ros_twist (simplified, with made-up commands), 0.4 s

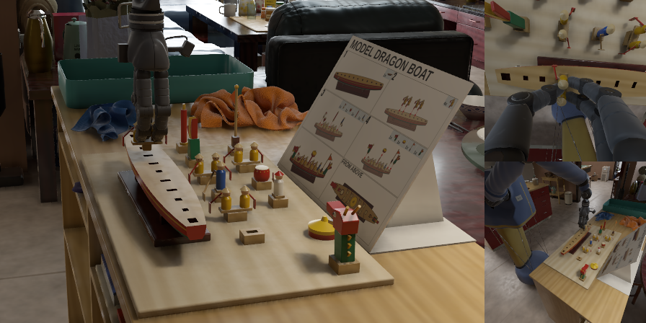R 746 -92 126, -3 -3 -100, -32 -95 4, 2, tips 0 -13 176, 15 12 178, -15 11 177. Camera 41 -1227 525, 60 73 -32, 78 -62 2

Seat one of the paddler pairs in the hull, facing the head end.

twist: {linear: {x: 0.004, y: 0.000, z: -0.005}, angular: {x: 0.01, y: -0.04, z: 0.03}}
gripper: {position: 0.000}
thumb: {thumb_x: 0.000, thumb_y: 0.000, thumb_z: 0.000}
index: {index_x: 0.000, index_y: 0.000, index_z: 0.000}
middle: {middle_x: 0.000, middle_y: 0.000, middle_z: 0.000}
